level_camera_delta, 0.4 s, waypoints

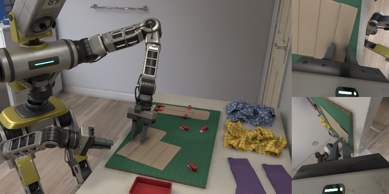R -138 579 899, 87 35 33, -44 87 24, 13. L -32 609 998, -18 95 -25, -87 -3 49, 35. Base. Camera 638, 0 39 92, 100 0 0

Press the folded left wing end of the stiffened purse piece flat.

R502501499500500500500 L503511500506500511501 B500500500
